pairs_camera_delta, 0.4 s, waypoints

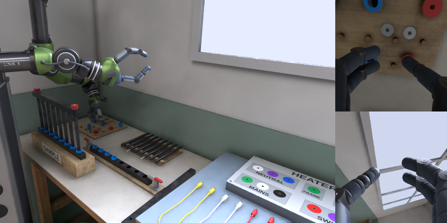R -77 -163 796, 92 -32 24, -21 -89 -41, 30, tips 0 -24 146, 12 23 147, -12 23 147. L -425 52 1437, -8 93 36, 73 30 -61, 29, tips 0 24 145, 12 -23 147, -12 -23 147. Base. Camera 619, 3 -94 -34

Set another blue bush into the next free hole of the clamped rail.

R: position x=+0 y=+0 z=+0 thumb thumb_x=+0 thumb_y=+0 thumb_z=+0 index index_x=+0 index_y=+0 index_z=+0 middle middle_x=+0 middle_y=+0 middle_z=+0 | L: position x=-43 y=+12 z=+13 rotation rx=-0.9 ry=-0.5 rz=-2.7 grip=-1 thumb thumb_x=+0 thumb_y=+0 thumb_z=+0 index index_x=+0 index_y=+0 index_z=+0 middle middle_x=+0 middle_y=+0 middle_z=+1
